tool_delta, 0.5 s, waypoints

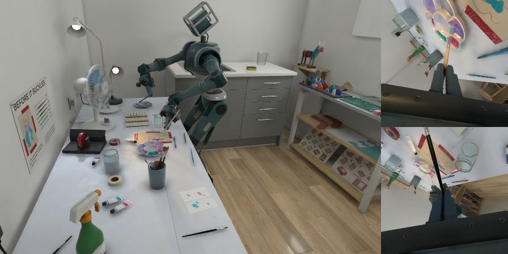R -245 480 1541, 32 63 -71, 48 53 69, 3. L -114 575 1251, -15 47 -87, 80 58 17, 7. Base. Camera 685, 1 42 91, 100 -3 0

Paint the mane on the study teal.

R501500501500500500497 L461470594500500500493 B500500500
